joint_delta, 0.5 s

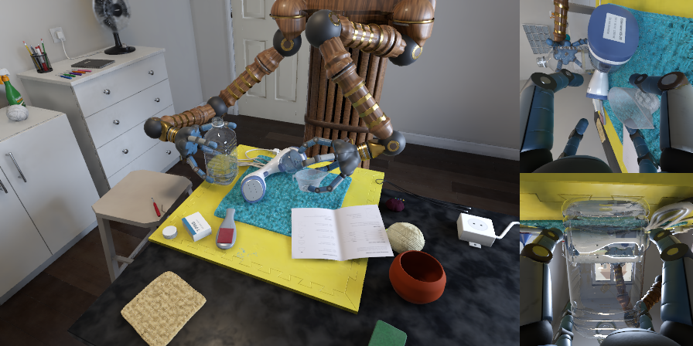R joints 70 47 -66 86 122 -97 -122, 625 -305 879, -6 98 -21, -71 11 69, 195, tips 0 -110 179, 109 0 179, 0 109 179, -109 0 179. L joints -38 109 136 126 -58 -106 -120, 582 15 857, 26 -88 -41, -76 8 -65, 117, tips 0 68 179, 68 0 178, 0 -68 179, -68 0 179. Torso joints 186. Camera 1476 240 1468, -75 -34 -57, -40 92 -3

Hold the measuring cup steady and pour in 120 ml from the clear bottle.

R500500500499500500500478t500514500i485500500m500486500r514500500 L500497502499502500499485t500496500i496500501m500504500r504500500
